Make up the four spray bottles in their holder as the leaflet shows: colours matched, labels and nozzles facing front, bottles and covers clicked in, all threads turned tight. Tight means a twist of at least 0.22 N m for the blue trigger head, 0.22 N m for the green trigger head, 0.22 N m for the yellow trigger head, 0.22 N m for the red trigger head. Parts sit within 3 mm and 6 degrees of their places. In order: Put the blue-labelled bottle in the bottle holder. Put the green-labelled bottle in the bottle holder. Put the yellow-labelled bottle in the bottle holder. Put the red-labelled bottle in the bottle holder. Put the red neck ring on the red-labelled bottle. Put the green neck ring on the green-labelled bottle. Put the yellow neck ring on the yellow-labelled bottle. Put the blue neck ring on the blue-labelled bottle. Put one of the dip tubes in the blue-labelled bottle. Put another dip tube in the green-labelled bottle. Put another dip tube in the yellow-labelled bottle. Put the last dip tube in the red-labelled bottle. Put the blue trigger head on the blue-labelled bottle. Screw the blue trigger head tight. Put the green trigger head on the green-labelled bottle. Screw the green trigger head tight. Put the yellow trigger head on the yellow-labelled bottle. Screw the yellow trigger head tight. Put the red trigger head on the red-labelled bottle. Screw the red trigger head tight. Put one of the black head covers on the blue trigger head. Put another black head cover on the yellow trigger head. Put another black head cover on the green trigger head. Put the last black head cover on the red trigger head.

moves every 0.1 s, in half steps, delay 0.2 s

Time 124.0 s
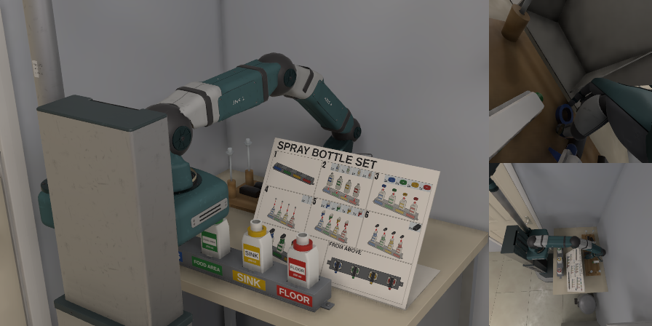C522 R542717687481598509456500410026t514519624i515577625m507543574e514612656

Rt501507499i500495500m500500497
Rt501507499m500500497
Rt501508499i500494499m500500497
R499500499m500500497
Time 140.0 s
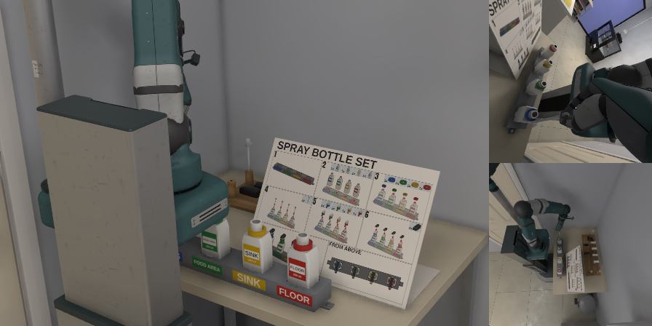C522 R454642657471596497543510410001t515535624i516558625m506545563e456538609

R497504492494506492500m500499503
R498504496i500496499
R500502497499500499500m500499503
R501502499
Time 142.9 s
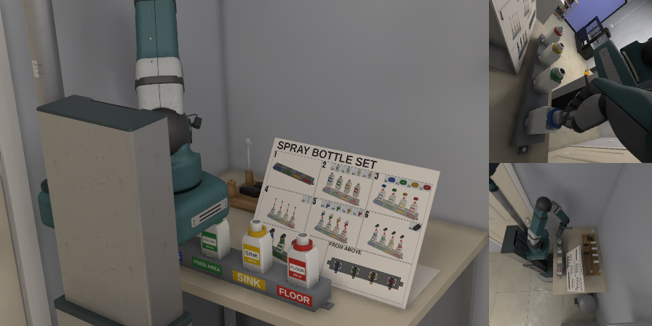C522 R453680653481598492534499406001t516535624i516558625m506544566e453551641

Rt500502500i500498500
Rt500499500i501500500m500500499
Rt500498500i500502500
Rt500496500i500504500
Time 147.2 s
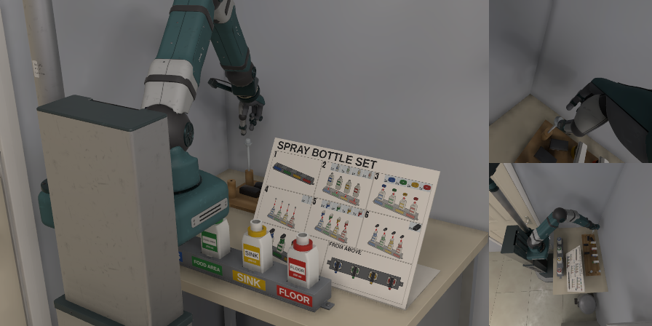C522 R497675748482598512554500584014t515526624i515568626m507543574e475564654

hold
R500510500
R497522500
R497526500
R500524500
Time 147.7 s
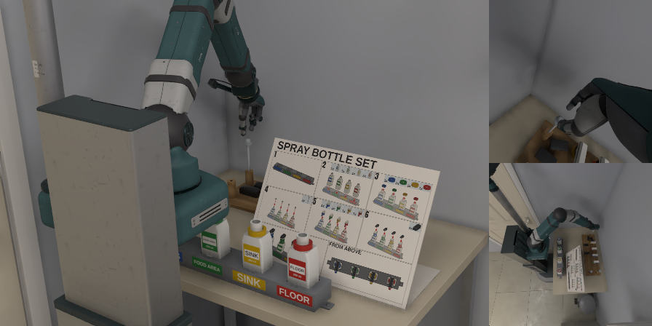C522 R497676748482598512554500584014t515526624i515568626m507543574e476565654

R500518500
R500516500
R500512500
R500508500
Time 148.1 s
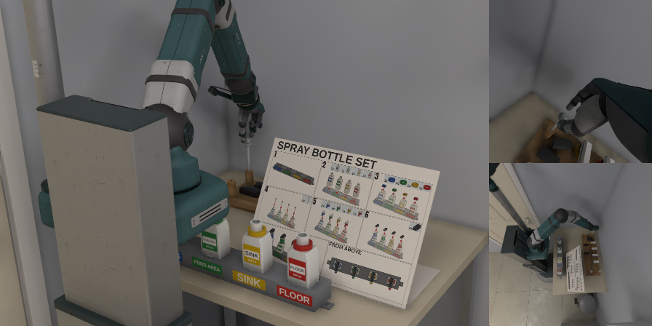C522 R497681748482598512554500584014t515526624i515568626m507543574e476567656

hold
hold
Rt500505500i500494500
hold
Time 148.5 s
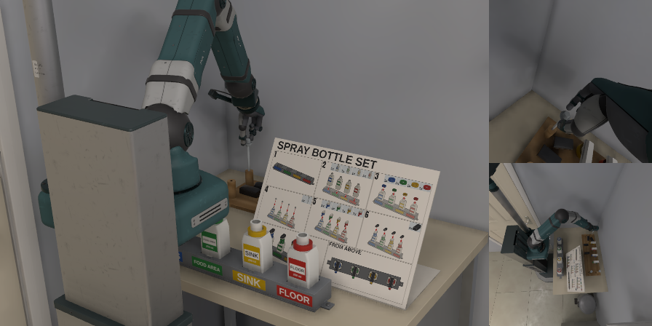C522 R497683748482598512554500584014t515526624i515568626m507543574e476568657

Rt500505500i500493500
Rt500504500i501493500
Rt500504500i501493500
Rt500504500i501493500
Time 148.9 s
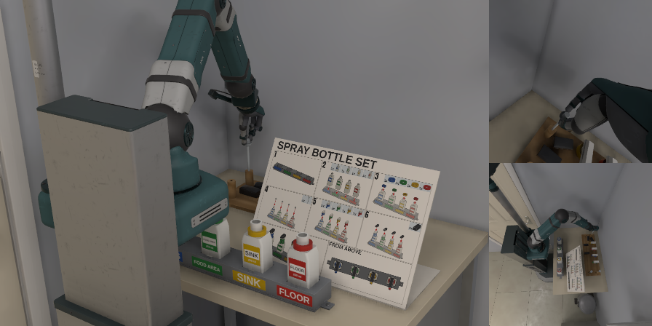C522 R497683748482598512554500584006t515531624i515561626m507543574e476568657

Rt500499500i501492499
Rt500504499i501495498
Rt500509497i501492496m500500498
Rt501512497m500500497
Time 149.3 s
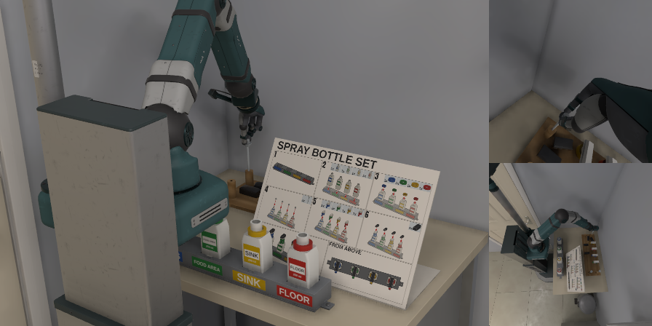C522 R497683748482598512554500584003t515531625i516556627m507543574e476568657

Ri501492497m500500497
Rm500500497
Rm500500497
Rm500500497
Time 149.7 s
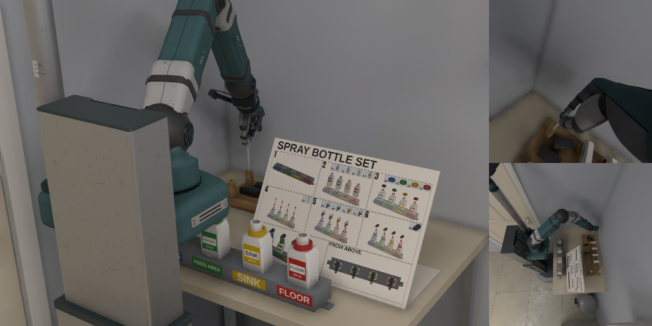C522 R497683748482598512554500584001t515533624i516556626m507543571e476568657

hold
R500496500t501508498m500500497
R500480500
R500460500
R499444499m500500497
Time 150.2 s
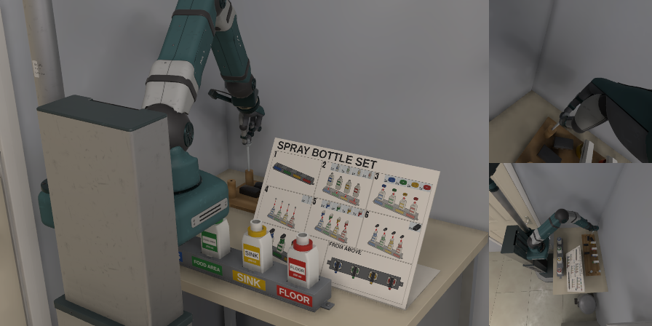C522 R497683748482598512554500584001t515534624i516556626m507543567e476568657

R500440497499498499500
R500446497496494496500
R500454494490488493500t501509497m500501499
R495460476481472485500
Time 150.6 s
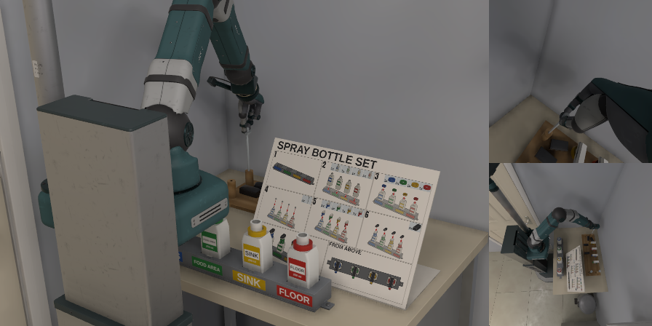C522 R497672748482598512554500584001t515533625i516556626m507544564e475563653

R491466451470456477500
R486472427462442473500
R483476416461436474500
R482478411461432477500
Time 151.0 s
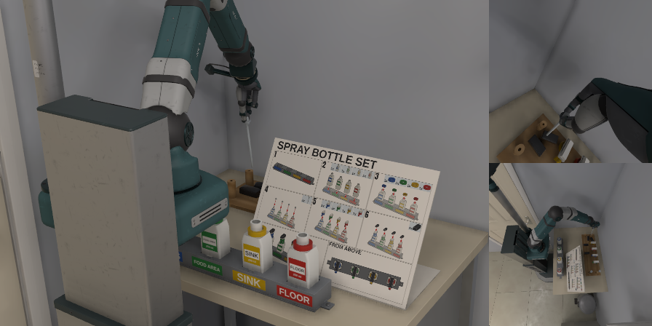C522 R496664742492600496537507593002t515534624i516556626m507545563e473557647

R481478409461428480500
R480480407460424484500
R479482409461424489500
R479482409462422491500
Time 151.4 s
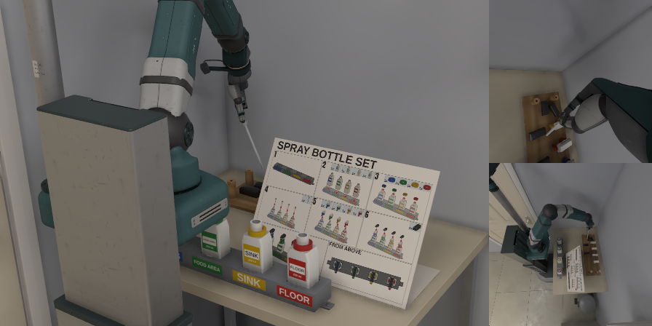C522 R493659723517594471493530595002t515534624i516556626m507545563e470551640

R479482409463420496500
R477482407465420500500
R477484407466420504500
R480482407465420508500
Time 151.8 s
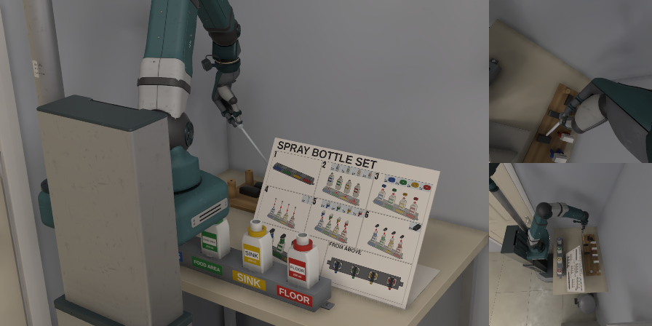C522 R489654703543583465448554566002t515534624i516556626m507545563e467546633

R481480406466422512500
R481480403468424517500
R481480403468426519500
R483478404470430524500
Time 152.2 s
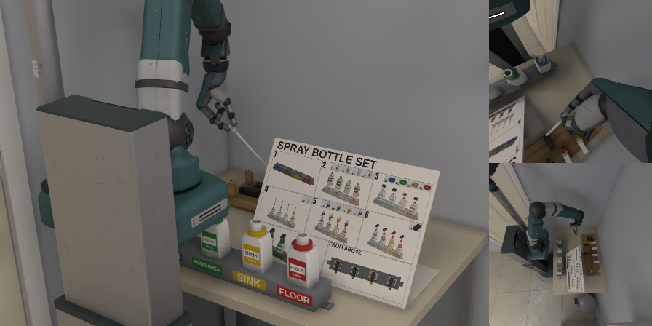C522 R485650684556579476421560514002t515534624i516556626m507545563e464542625

R486480407473436526500
R487482411475442526500
R490482417477450528500
R492484424480456528500
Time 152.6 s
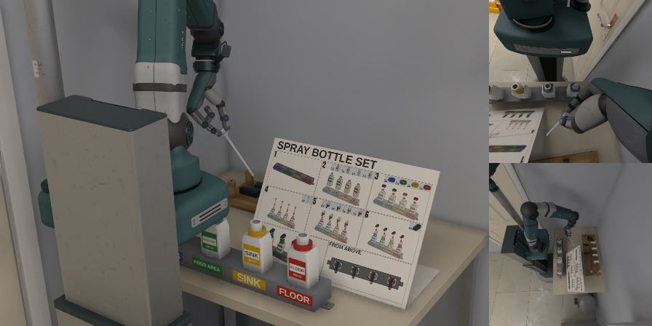C522 R481646665552584489420545461002t515534624i516556626m507545563e461539614

R492486432481462526500t502508498
R494490439484468523500
R494492445487474523500
R496496455488478522500
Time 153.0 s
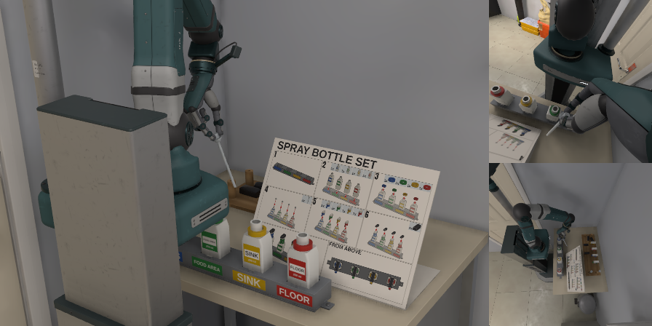C522 R478643649538592492431522431002t515534624i516556626m507545563e460537605

R497498465491482519500
R498500473492486514500
R499502480493490513500
R501504487495494509500
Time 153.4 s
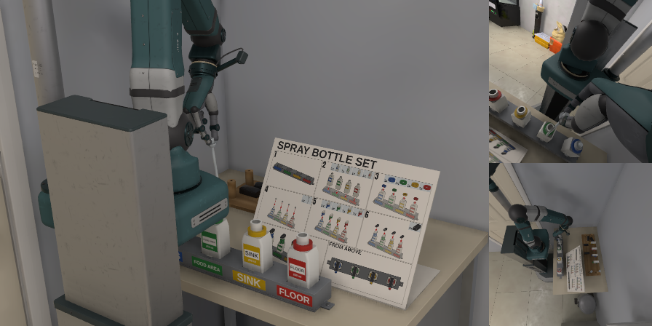C522 R477642639524597491442507419002t516533624i516556626m507545563e459537601

R500504494496496504500
R499502499499498501500
hold
hold
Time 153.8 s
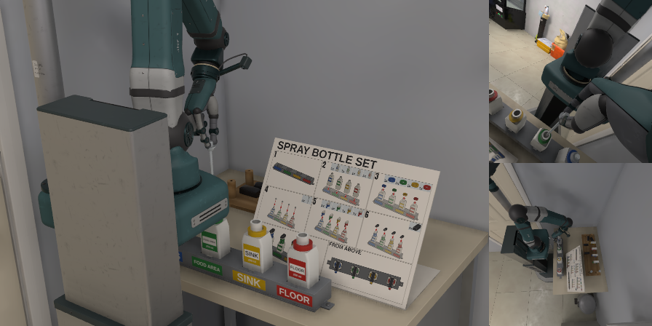C522 R476642636518598488446500416002t516533624i516556626m507545563e460537602

hold
hold
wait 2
R500510497
R501522496499500501500
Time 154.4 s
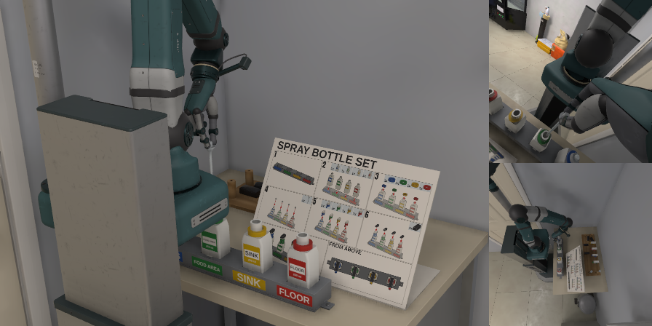C522 R476643636518598488447500415002t516533624i516556626m507545563e460537602

R501528496
R501532499
R500546500
R500560500
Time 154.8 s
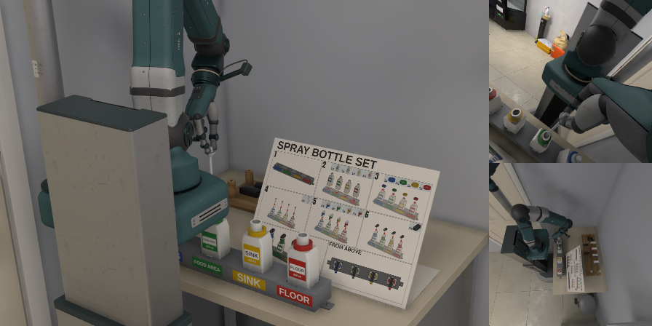C522 R476646635517598488447499415002t516533624i516556626m507545563e460537604

R501570501
R500576500
R501576499
R501572499
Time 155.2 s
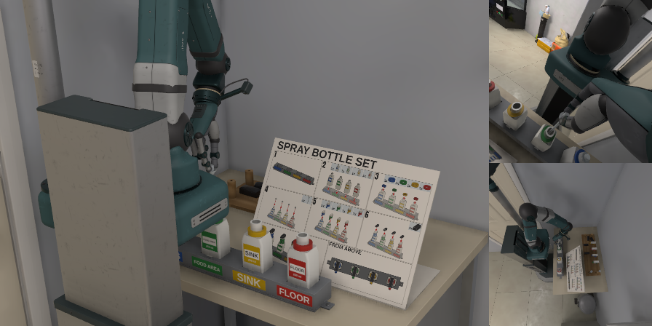C522 R476658635517598487446499416002t516533624i516556626m507545563e464539615

R500562500
R500550500501500499500
R500536500
R501524499
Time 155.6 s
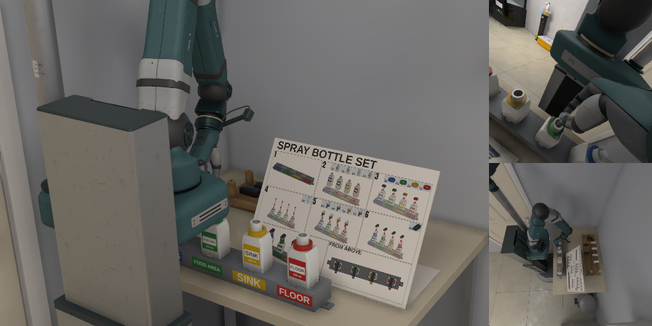C522 R476674635517598487446498416002t516533624i516556626m507545563e468545629

R501514499
R501508499
R500504500
R500500500500500500500
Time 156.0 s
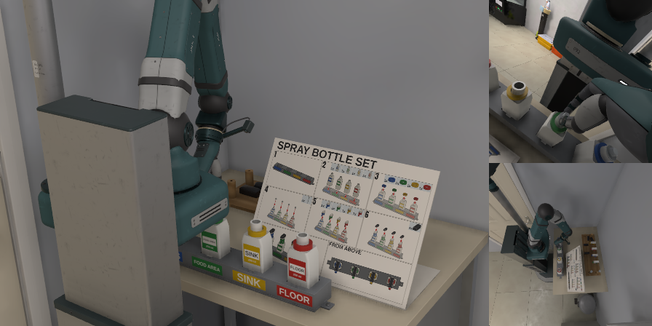C522 R476680635518598488446499416002t516533624i516556626m507545563e470548635

hold
hold
Rt501507498i501493498
Rt500502499i500498499
Rt500499500i500501500
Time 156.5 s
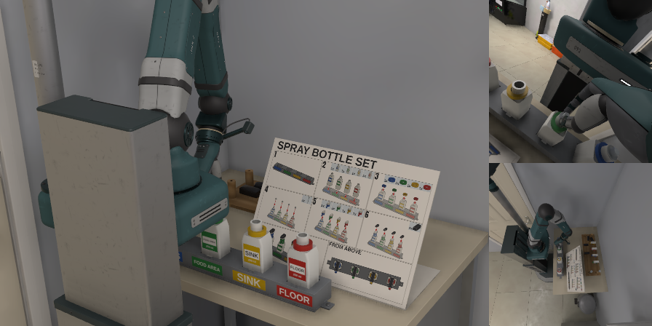C522 R476680635518598488446499416002t516533624i516556626m507545563e470548635

Rt500497500i500503500
Rt500495500i499505500
Rt500494500i499508499m500500502
Rt500497500i499506499m500499507
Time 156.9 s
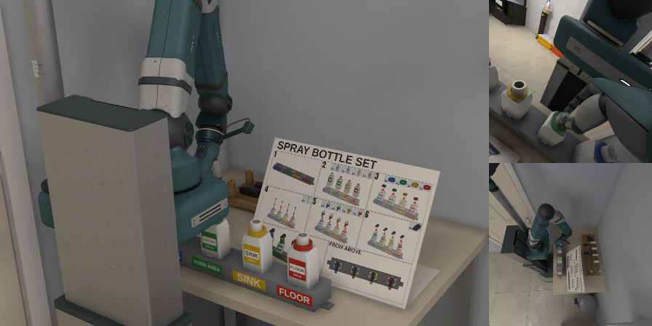C522 R476680635518598488446499416004t515532624i516558626m507545563e470548635

Rt500501500i500503500m500499505
Rt500499500i500504500
Rm499499504
R500494500i500502500
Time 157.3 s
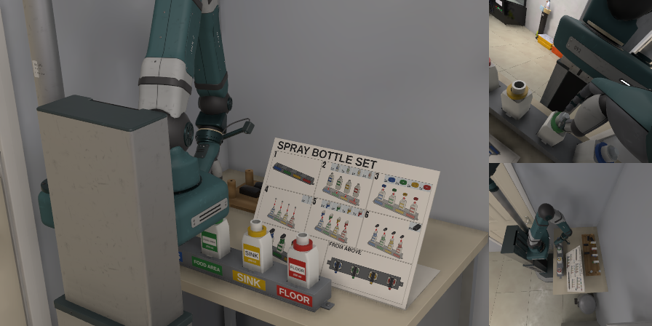C522 R476680635518598488446499416011t515528624i515565625m507544568e470548635

R501480501
R504464501501504499500m500500502
R517458511507518490500m500501502
R530456520513536477500
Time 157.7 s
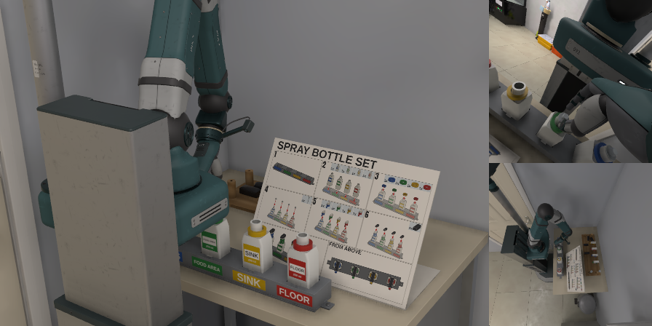C522 R476678635518598488446499416013t515527624i515568625m506542572e469547633

R546450532519556465500
R559446539523572458500
R568444542524580457500m500500501
R571446542526584458500
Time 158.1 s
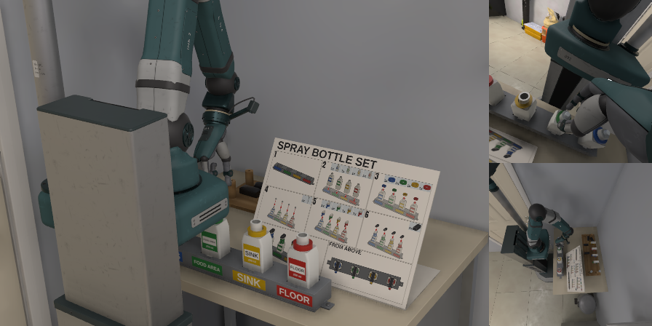C522 R483669639530595490429515432014t515526624i515568625m506543573e468542621

R574448541526586461500
R575450540527586465500
R578454540526588469500
R582458538526590472500
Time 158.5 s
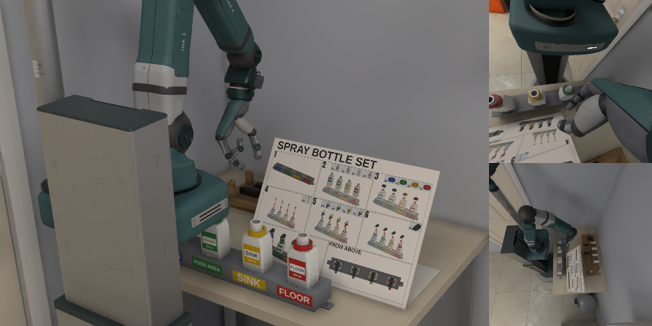C522 R500657647549585481413548488014t515526624i515568625m506543574e466538609

R586464537529590475500
R590468535530590479500
R594474534531592482500
R599482532532590486500
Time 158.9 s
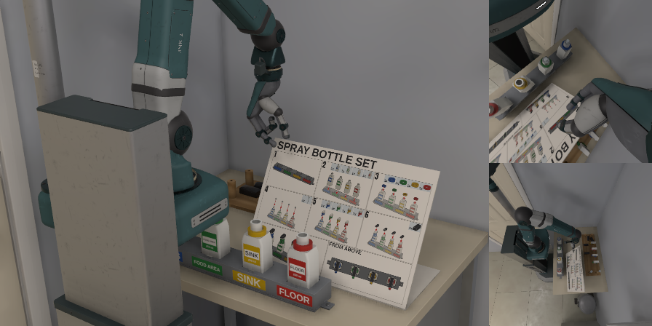C522 R518647654548580464438560550014t515526624i515568625m506543574e467538605

R603492531534588488500
R604500529535588492500
R604512529537586493500
R607522529537582496500
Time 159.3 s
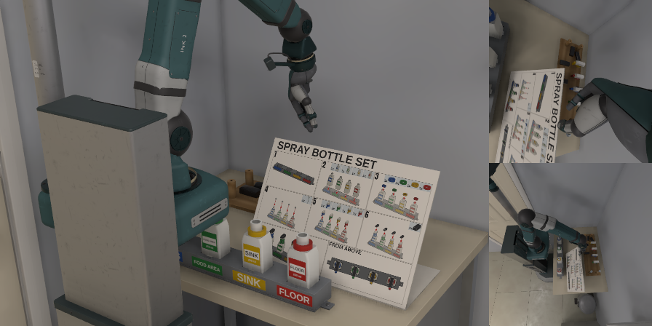C522 R537643660529585456492548587014t515526624i515568625m506543574e472539607

R606534528538578497500
R603544528538574500500
R600554528538570500500
R597562528537566502500
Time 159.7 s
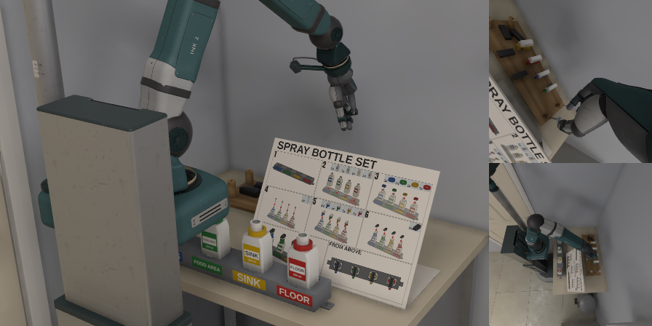C522 R559647667507594468548525584014t515526624i515568625m506543574e484543613

R586568525535558503500
R574568523533550503500
R560562521528542502500
R547558517526536502500
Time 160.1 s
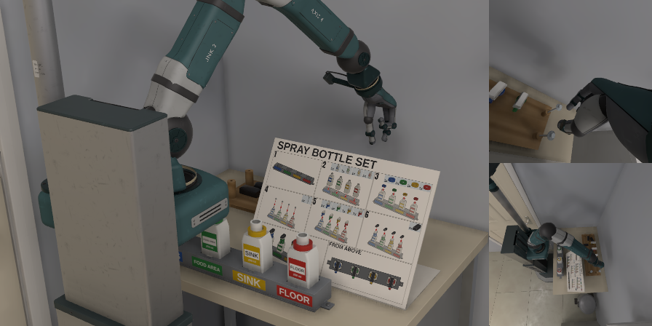C522 R578659673495600494583508556014t515526624i515568625m506543574e499552620

R534550513523530502500
R524540509518522501500
R514530505513514501500
R507520504507508501500
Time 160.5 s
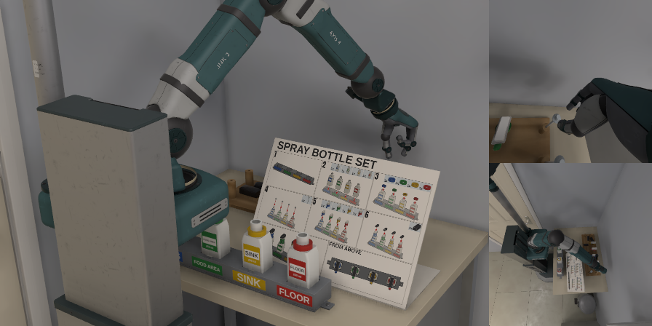C522 R589671677494599514595502532014t515526624i515568625m506543574e509561624

R501512501503504500500
R500504500
hold
hold
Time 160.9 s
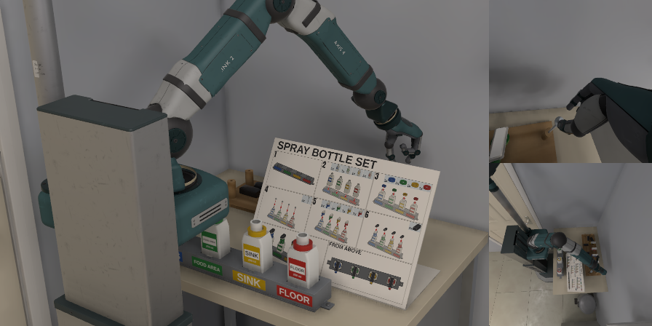C522 R592675679494598521597500524014t515526624i515568625m506543574e512564625

hold
R500510500
R500522500
R500526500
R500524500
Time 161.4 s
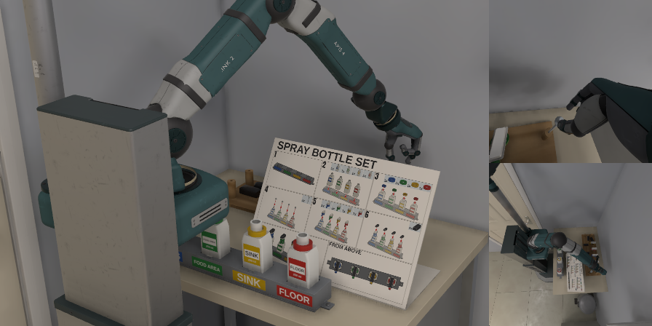C522 R592676679495598521597500524014t515526624i515568625m506543574e512564625

R500520500
R499516499
R500512500
R500508500
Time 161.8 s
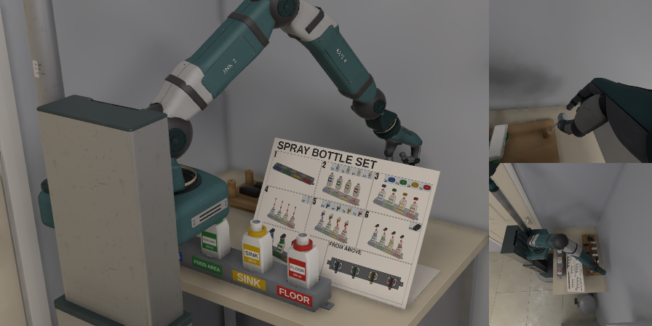C522 R592681679495598521597500524014t515526624i515568625m506543574e514567626

hold
hold
Rt500505500i500495500
hold
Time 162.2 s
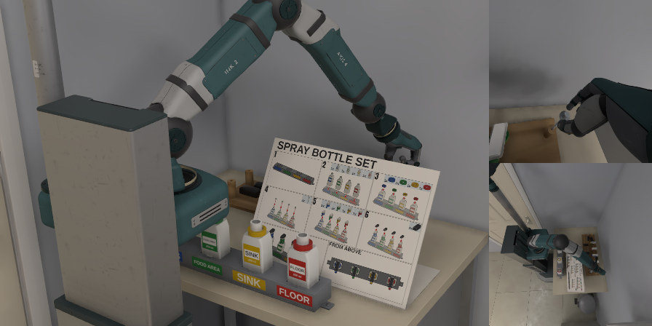C522 R592683679495598521597500524014t515526624i515568625m506543574e515568627

Ri500495500
Rt500504500i500495500
Rt500503500i501495500
Rt500504500i501495500
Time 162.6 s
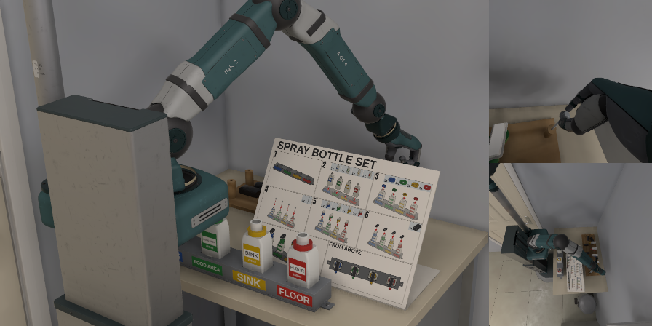C522 R592683679495598521597500524007t515531624i515563625m506543574e515568627

Rt500504500i501495500
Rt499500500i500498500
Rt500503499i500496498m500500499
Rt501507498i501492497m500500497
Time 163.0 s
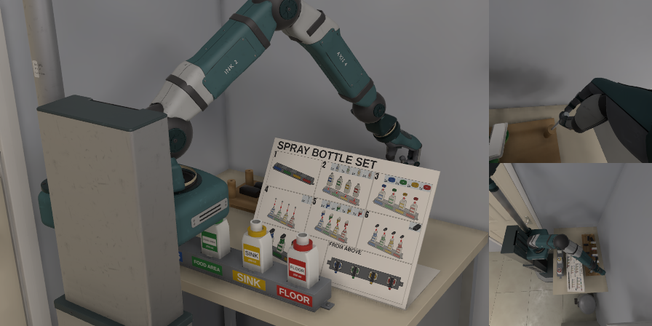C522 R592683679495598521597500524002t515534625i516559626m506543574e515568627

Rt501508497
Rt501509498m500500497
Rm500500497
Rt501508498m500500497
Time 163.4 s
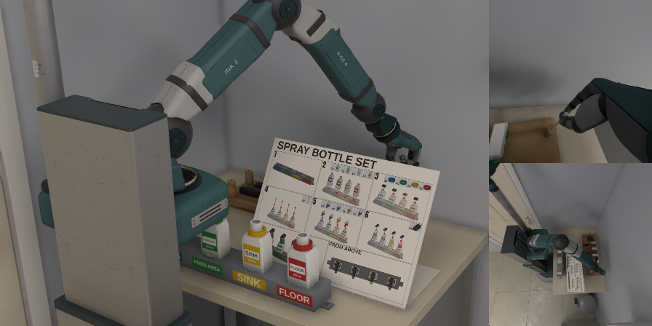C522 R592683679495598521597500524001t515534624i516557625m506543572e515568627

Rm500500497
R500496500
R500480500m500500497
R500460500
R500446500
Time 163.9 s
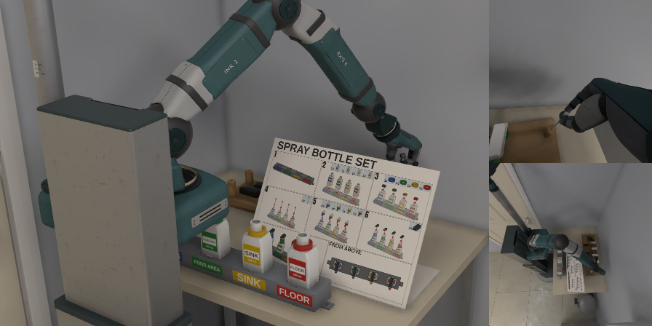C522 R592682679495598521597500524001t515535624i516558625m506544568e515568627

R500438500m500500497
R497432500493492499500
R494424500486482498500
R484408499476466494500t501507498m500501498
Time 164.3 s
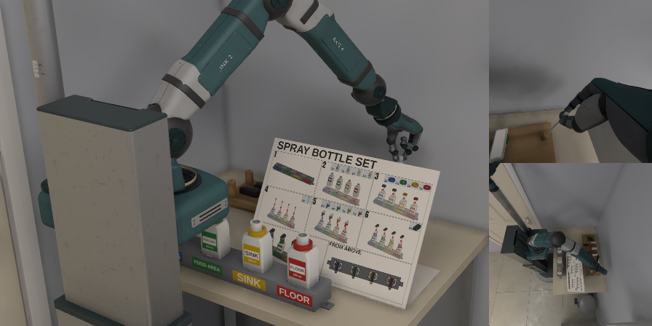C522 R592671678495598520597500525001t515535624i516558625m506544565e511563624

R473394497466450493500
R460390490460442493500
R450396483459438494500
R441408475459434494500
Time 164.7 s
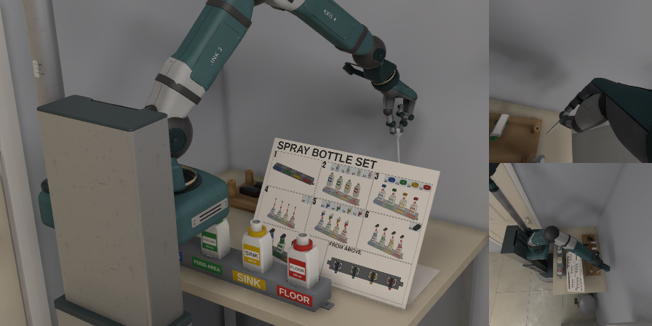C522 R588651677497600499586503551001t515535624i516558625m506545563e502554620

R435418467457430496500
R431428460458428499500
R426440453459428500500
R422452449461428504500
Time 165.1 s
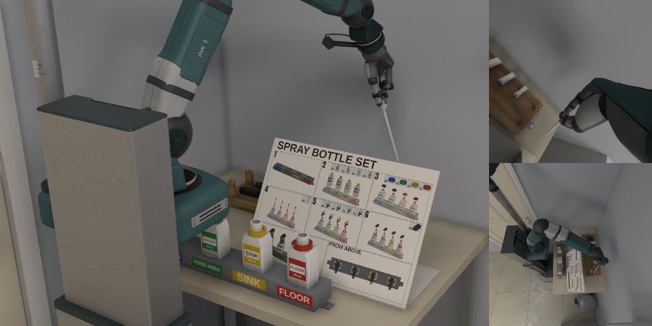C522 R575632670509595471554520582001t515535624i516558625m506545562e490546615

R420462445462426508500
R419474440462426511500
R416484438464426515500
R416492435468426519500
